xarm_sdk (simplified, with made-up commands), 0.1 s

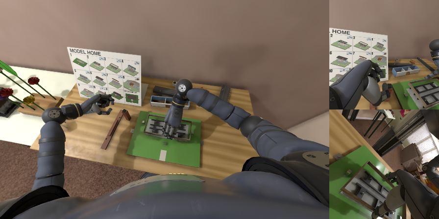R 365 -80 872, 4 19 -98, -95 30 2, 96, tips 15 -11 123, 21 107 124, 4 105 125, -12 102 122, -28 98 105. L 471 202 952, -8 -75 -66, -95 25 -17, 7, tips 17 -31 107, 18 -63 108, 6 -43 74, -10 -40 66, -21 -39 60. Base. Camera 118 -7 1479, 51 -6 -86, -12 -99 0
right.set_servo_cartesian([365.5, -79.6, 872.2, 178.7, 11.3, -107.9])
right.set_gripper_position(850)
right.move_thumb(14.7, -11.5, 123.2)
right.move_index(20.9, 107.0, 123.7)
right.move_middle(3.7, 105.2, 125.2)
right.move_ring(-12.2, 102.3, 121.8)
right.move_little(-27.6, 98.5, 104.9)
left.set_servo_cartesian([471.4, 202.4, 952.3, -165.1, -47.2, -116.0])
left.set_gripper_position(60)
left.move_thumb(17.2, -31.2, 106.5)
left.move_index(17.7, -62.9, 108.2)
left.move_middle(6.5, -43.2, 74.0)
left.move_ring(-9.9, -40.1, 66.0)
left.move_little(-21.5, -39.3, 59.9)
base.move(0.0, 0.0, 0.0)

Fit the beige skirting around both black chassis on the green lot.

right.set_servo_cartesian([367.8, -75.4, 869.8, 178.8, 11.3, -106.9])
right.set_gripper_position(773)
right.move_thumb(14.0, 8.6, 127.3)
right.move_index(20.6, 97.9, 126.7)
right.move_middle(3.8, 97.2, 125.4)
right.move_ring(-12.5, 100.2, 121.9)
right.move_little(-27.5, 99.0, 104.9)
left.set_servo_cartesian([470.9, 201.6, 952.9, -165.1, -47.2, -116.1])
left.move_thumb(17.3, -30.7, 106.3)
left.move_index(17.7, -62.7, 108.1)
left.move_middle(6.5, -43.3, 74.2)
left.move_ring(-9.9, -40.0, 66.0)
left.move_little(-21.3, -39.4, 60.0)
